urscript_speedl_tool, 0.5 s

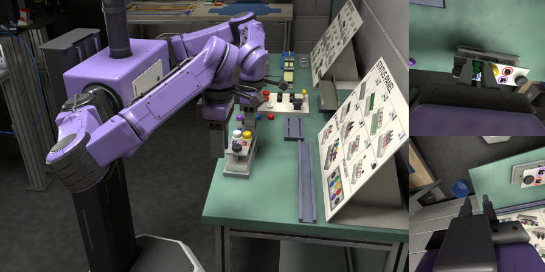R 14 491 816, 0 100 0, 25 0 97, 28. L 110 583 1080, 0 100 0, -24 0 -97, 23. Camera 672, -2 49 87, 100 4 0

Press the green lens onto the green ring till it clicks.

speedl(in_tool([0.000, 0.000, 0.000, 0.00, 0.00, 0.00]), a=5) # right
rq_move(179) # right
speedl(in_tool([0.000, 0.000, 0.000, 0.00, 0.00, 0.00]), a=5) # left
rq_move(152) # left
